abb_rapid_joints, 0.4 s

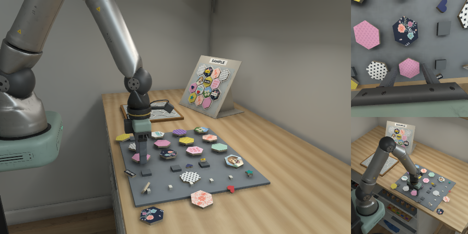R joints 24 27 -2 129 3 24 -28, 386 -169 849, 0 0 -100, -1 -100 0, 62. Torso joints 514. Camera 264 -940 1230, 27 91 -32, 96 -29 0
MoveAbsJ [23.9,26.8,-2.4,129.3,2.7,24.1,-28.0], vmax, fine, tool0;
g_MoveTo 62.1;
Set_torso [513.8];

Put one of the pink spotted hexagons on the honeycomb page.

g_MoveTo 51.1;
